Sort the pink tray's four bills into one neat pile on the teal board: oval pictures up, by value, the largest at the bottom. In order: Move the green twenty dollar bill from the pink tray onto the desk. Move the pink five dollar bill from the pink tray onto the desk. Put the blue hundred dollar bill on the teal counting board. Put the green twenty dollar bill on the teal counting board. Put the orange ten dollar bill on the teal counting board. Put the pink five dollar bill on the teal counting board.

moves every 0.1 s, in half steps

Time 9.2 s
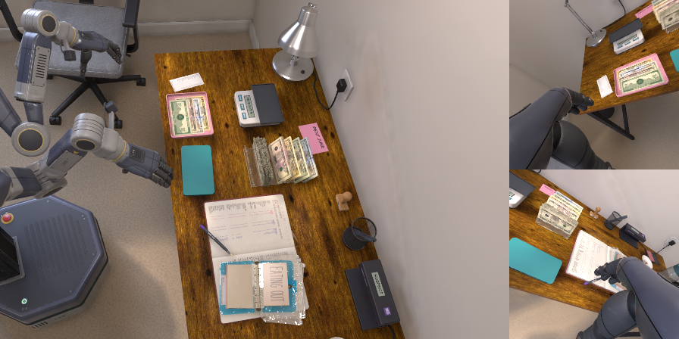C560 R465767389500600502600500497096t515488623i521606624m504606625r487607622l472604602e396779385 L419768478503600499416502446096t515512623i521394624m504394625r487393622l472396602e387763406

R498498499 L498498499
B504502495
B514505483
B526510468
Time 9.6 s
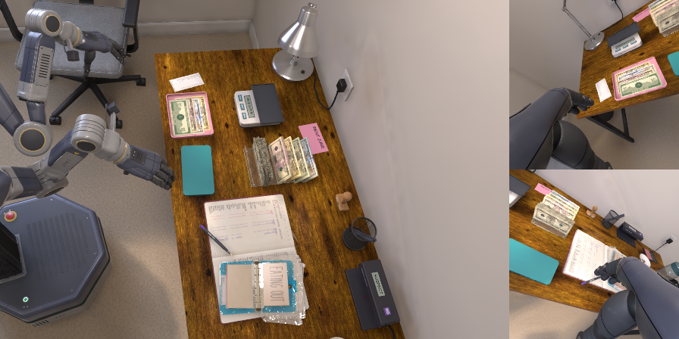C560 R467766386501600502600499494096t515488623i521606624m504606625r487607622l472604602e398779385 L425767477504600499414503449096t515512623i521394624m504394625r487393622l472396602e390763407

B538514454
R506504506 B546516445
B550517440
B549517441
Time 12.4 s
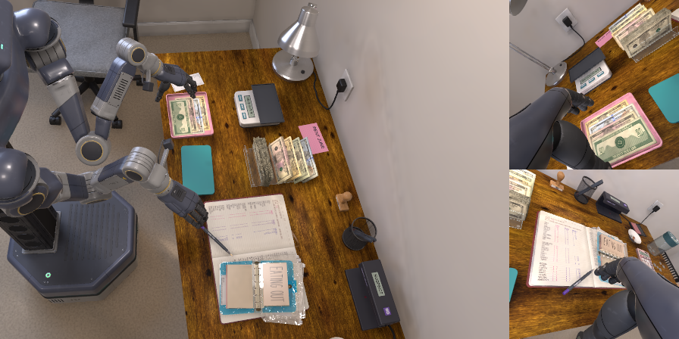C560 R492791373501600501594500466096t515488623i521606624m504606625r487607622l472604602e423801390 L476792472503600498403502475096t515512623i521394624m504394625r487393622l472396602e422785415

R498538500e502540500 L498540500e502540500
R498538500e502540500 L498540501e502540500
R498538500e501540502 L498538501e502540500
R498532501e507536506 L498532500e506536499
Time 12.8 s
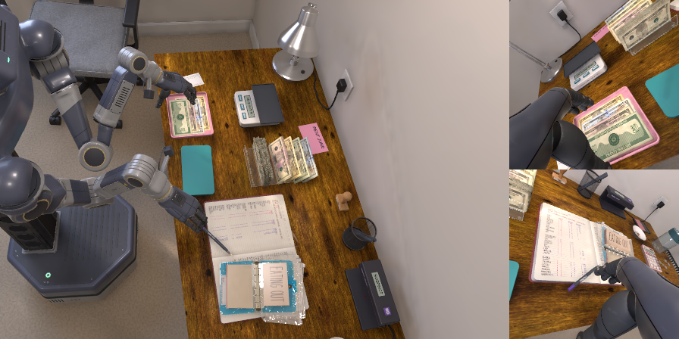C560 R492799373501600501594500466096t515488623i521606624m504606625r487607622l472604602e424810390 L476801472503600498403502475096t515512623i521394624m504394625r487393622l472396602e422794415

R498520501e511526507 L498520500e511526498
R498508500
L498500500
R498500500
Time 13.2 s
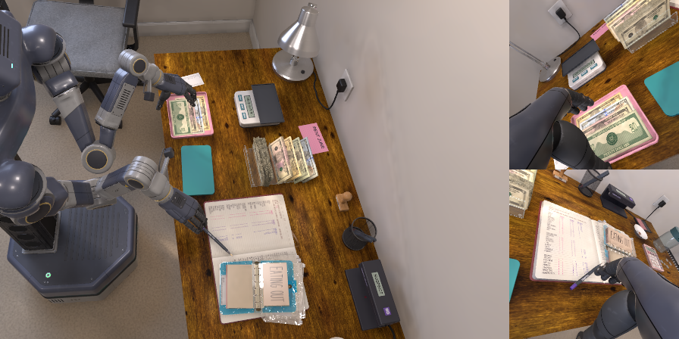C560 R492801373501600501594500466096t515488623i521606624m504606625r487607622l472604602e425813391 L476802472503600498403502475096t515512623i521394624m504394625r487393622l472396602e424797415

hold
hold
hold
Ri499500500m500491500r500498500
Ri497500500m500470494r500475500l501490505
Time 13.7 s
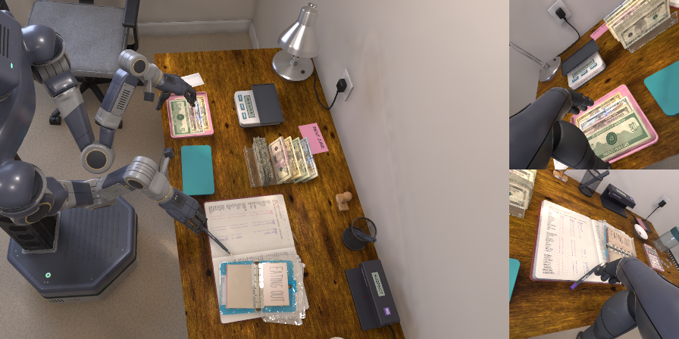C560 R492801373501600501594500466096t515488623i521606624m504601625r487605622l472604602e425813391 L476803472503600498403502475096t515512623i521394624m504394625r487393622l472396602e423797415

Ri495500500m501447474r501445484l504460505
Ri495500500m502448453r502440459l507438484
Rm502469456r503460446l506447457
Rm501490474r502486464l503474455
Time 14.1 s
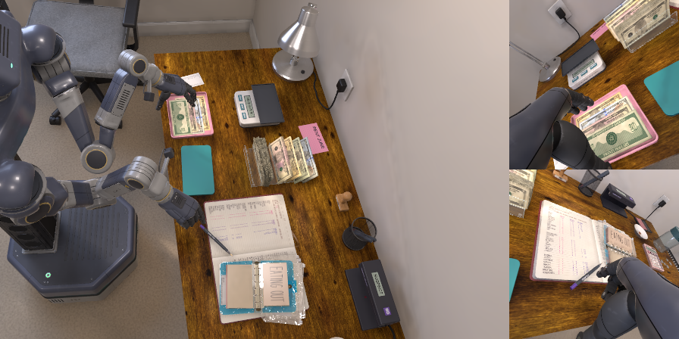C560 R492801373501600501594500466072t515488623i515605624m506544578r490540576l479538578e425813391 L476803472503600498403502475096t515512623i521394624m504394625r487393622l472396602e423797415

Rl500497472
Rr500500498l500500493
Rm500500499r500501496l500501496
hold
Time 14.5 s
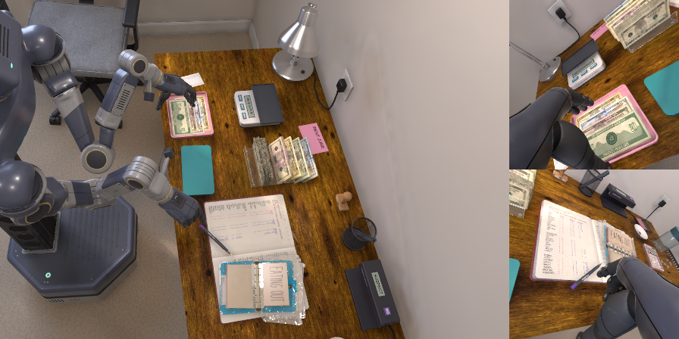C560 R492801373501600501594500466072t515488623i515605624m506544575r490540568l478539561e425813391 L476803472503600498403502475096t515512623i521394624m504394625r487393622l472396602e423797415

Rr500500498l501500498
Rr500500499l501500499 Lt505497501i500497499m500499500
Lt534476501i501487494m500492499r500497499
Lt557446489i503478488m500478495r499488496l498496497
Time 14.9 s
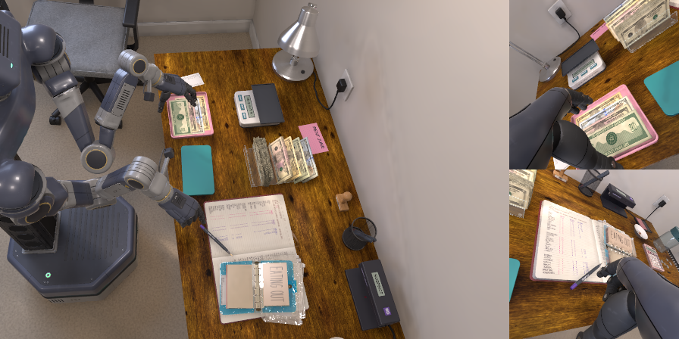C560 R492801373501600501594500466072t515488623i515605624m506544574r490540566l479539559e425813391 L476803472503600498403502475096t535501625i522387621m504389625r487392621l472396602e423797415

Lt554420469i505468477m500465486r497475488l494493495
Lt517411453i505474479m500468484r496472484l491487489
Lt486432461i503485486m500479486r497480486l490484486
Lm500490491r498489491l493489489
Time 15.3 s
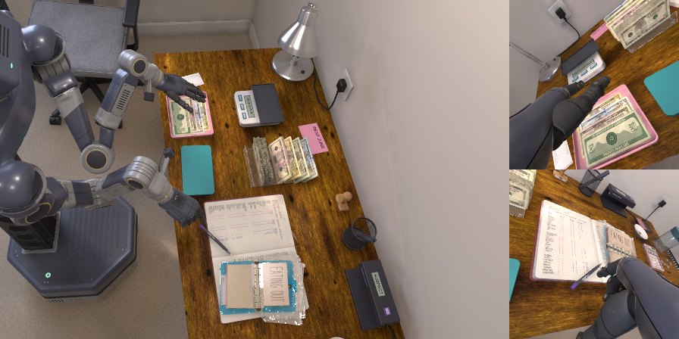C560 R492801373501600501594500466072t515488623i515605624m506544574r490540566l479539559e425813391 L476803472503600498403502475033t567404578i526361602m504353608r484362605l463383592e423797415

Lt488488494i499501501m500497496r499496496
Lt495505506i493521516m500519512r500507506l499499498
Lt493520512i490553525m500567517r502546519l502520511
Lt482534512i493577520m501598486r505587500l510559508
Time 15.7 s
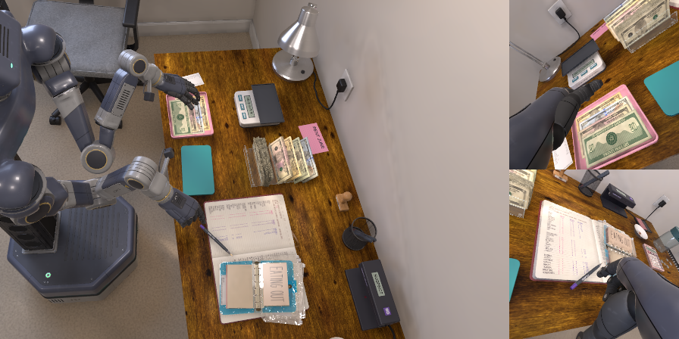C560 R492801373501600501594500466072t515488623i515605624m506544574r490540566l479539559e425813391 L476803472503600498403502475001t559412586i518397625m504394624r484387619l462392599e423797415

Lt469542502i498568506m502582459r506587463l516576480
Lt466541496i500538497m501540456r505553446l512556459
Lt468542496r502516461l509522461
Lt471541493i499508498
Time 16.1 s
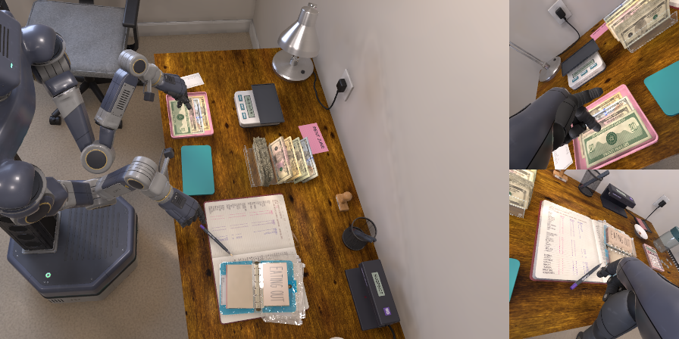C560 R492801373501600501594500466072t515488623i515605624m506544574r490540566l479539559e425813391 L476803472503600498403502475000t552413590i516443627m505456579r490460568l477462563e423797415

Lt473540492i499507498m501501498r500500496l501500494
Lt472542490m501501498
Lt475540491i498507498m500501498
Lt484544484m500500497
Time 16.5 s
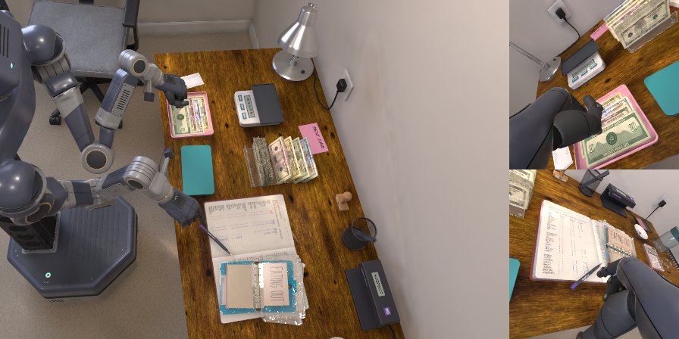C560 R492801373501600501594500466072t515488623i515605624m506544574r490540566l479539559e425813391 L476803472503600498403502475000t534434584i517449626m506457576r490459566l477461560e423797415

Lt488536494i498503499
L501496502500500498500t494513500
L507490504501502496500t497504499
L513484505502502492500t499502499e512500509
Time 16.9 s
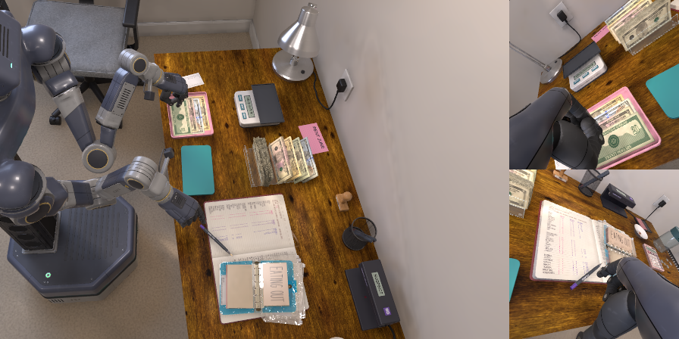C560 R492801373501600501594500466072t515488623i515605624m506544574r490540566l479539559e425813391 L478801473505600499403504475000t525456581i517450625m506457575r490459566l478461560e424797415

L519478507502504490500t498501499i498501499e515504516
L524470510505506489500i499501499e520504521
L528462513506506485500t498500500i499501500e523502524
L531456516507508481500t498500500e526502527
